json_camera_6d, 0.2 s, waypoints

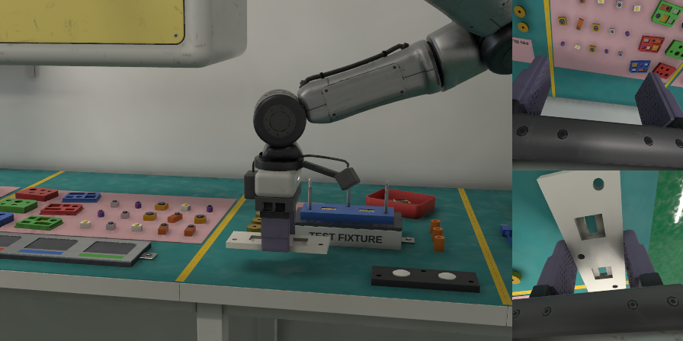R 33 95 1006, 0 97 22, -18 22 -96, 52. L -196 -186 1148, 0 98 22, -98 -4 18, 94. Base. Camera 369, 0 -97 -22
{"right": {"position": [0.033, 0.095, 1.006], "rotation": [0.984, 0.037, -0.176, -0.180, 0.221, -0.958], "gripper": 0.052}, "left": {"position": [-0.196, -0.186, 1.148], "rotation": [-0.180, 0.218, -0.959, -0.984, -0.040, 0.175], "gripper": 0.094}, "base": [0.000, 0.000, 0.000]}

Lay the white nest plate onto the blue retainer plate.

{"right": {"position": [0.053, 0.064, 1.023], "rotation": [0.984, 0.038, -0.176, -0.180, 0.219, -0.959], "gripper": 0.042}, "left": {"position": [-0.195, -0.186, 1.148], "rotation": [-0.180, 0.218, -0.959, -0.984, -0.040, 0.175], "gripper": 0.094}, "base": [0.000, 0.000, 0.000]}
